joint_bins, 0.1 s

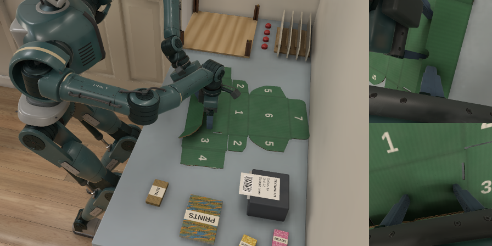R joints 84 13 -96 69 -94 81 57, 534 -45 15, 2 0 -100, -1 -100 0, 90. L joints 104 26 -126 113 -133 42 16, 485 33 41, 52 -32 -79, -84 1 -55, 0. Torso joints 327. Base. Camera 542 -1020 995, -7 69 -72, 99 11 0

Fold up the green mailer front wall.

128 128 128 128 128 128 128 209 127 128 128 127 128 128 128 0 128 128 128 128
